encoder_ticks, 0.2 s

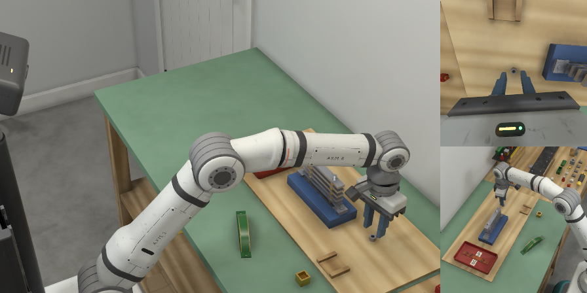R joints 14 34 68 0 78 -24, 665 -154 51, 0 0 -100, -16 99 0, 30. Torso joints 294. Base. Camera -149 -980 1154, 36 70 -62, 89 -46 -1
2210,2433,2825,2048,2933,1780,30,294,0,0,2048

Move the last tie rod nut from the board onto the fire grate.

2210,2436,2841,2048,2915,1785,30,294,0,0,2048
